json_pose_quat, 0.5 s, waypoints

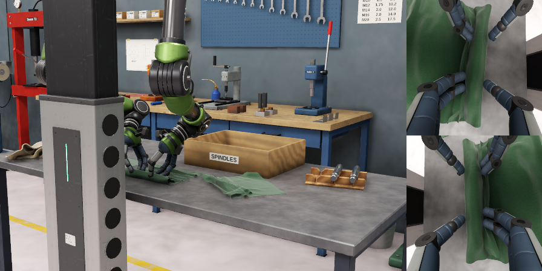R 154 -50 30, -18 42 -89, 98 0 -20, 31, tips 0 -25 146, 12 24 146, -12 22 147. L 159 51 30, -18 -42 -89, -98 0 19, 30, tips 0 25 145, 12 -23 147, -12 -23 147. Base. Camera -1112 -1195 458, 79 59 -17, 60 -80 0
{"right": {"position": [0.154, -0.050, 0.030], "rotation": [0.221, -0.701, -0.673, -0.082], "gripper": 0.031, "thumb": [0.000, -0.025, 0.146], "index": [0.012, 0.024, 0.146], "middle": [-0.012, 0.022, 0.147]}, "left": {"position": [0.159, 0.051, 0.030], "rotation": [0.220, 0.701, -0.673, 0.085], "gripper": 0.030, "thumb": [0.000, 0.025, 0.145], "index": [0.012, -0.023, 0.147], "middle": [-0.012, -0.023, 0.147]}, "base": [0.000, 0.000, 0.000]}

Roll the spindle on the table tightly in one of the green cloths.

{"right": {"position": [0.169, -0.051, 0.036], "rotation": [0.204, -0.699, -0.678, -0.101], "middle": [-0.012, 0.024, 0.147]}, "left": {"position": [0.172, 0.051, 0.036], "rotation": [0.201, 0.699, -0.679, 0.102], "gripper": 0.031, "index": [0.012, -0.023, 0.146], "middle": [-0.012, -0.024, 0.147]}}
